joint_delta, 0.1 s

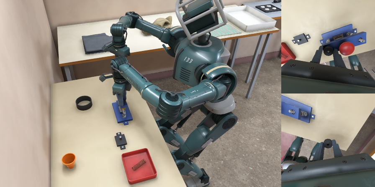R joints 108 45 -86 109 -72 102 -146, 405 -174 972, -1 -1 -100, 54 -84 0, 27. L joints 101 25 -87 94 101 -97 -142, 455 71 929, 0 0 -100, -53 -85 0, 35. Torso joints 267. Base. Camera 613 945 1691, -21 -74 -63, -96 28 -1

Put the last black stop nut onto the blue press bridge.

R501500500499500500500490 L520498477498515513767508
